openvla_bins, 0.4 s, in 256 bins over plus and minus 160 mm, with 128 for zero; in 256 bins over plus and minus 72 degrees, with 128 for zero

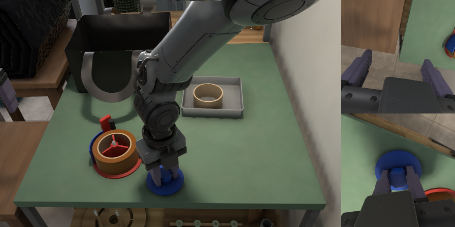R -14 141 725, 6 73 68, -87 37 -32, 32. L -390 -19 677, 6 73 68, 100 -1 -7, 94. Camera 1397, -6 -73 -68

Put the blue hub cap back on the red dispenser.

121 91 96 124 84 86 60 128 128 128 128 128 128 255
